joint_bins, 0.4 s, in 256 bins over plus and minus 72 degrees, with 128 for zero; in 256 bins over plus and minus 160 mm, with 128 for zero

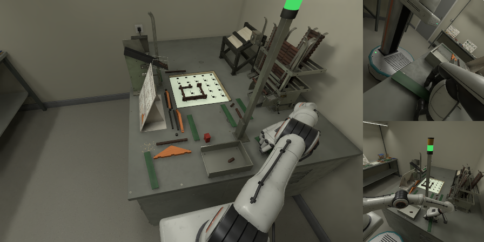R joints 54 76 42 -26 120 161, 445 -466 798, 0 1 -100, -20 98 1, 26, tips 24 33 155, 24 100 156, 9 62 105, -14 57 94, -30 55 85. Torso joints 575. Base. Head -12 47. Camera 19 138 1642, 67 -14 -73, -21 -98 0

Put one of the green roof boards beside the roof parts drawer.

128 128 128 128 128 128 34 128 133 128 129 124 128 128 128 128 128 128 128 128 128 128 128 128 128 128 128 128
